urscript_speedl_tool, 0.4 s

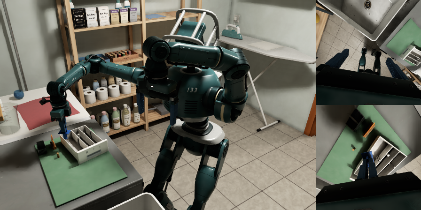R -449 692 1059, -1 100 0, 6 0 100, 5. L -6 418 715, 0 100 0, -81 0 58, 110. Base. Camera 824, 0 47 88, 100 1 0

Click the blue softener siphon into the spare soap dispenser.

speedl(in_tool([-0.049, 0.148, 0.000, 0.00, -0.02, 1.45]), a=5) # right
rq_move(255) # right
speedl(in_tool([0.000, 0.000, 0.000, 0.00, 0.00, 0.00]), a=5) # left
rq_move(0) # left
set_base([0.000, 0.000, 0.000])
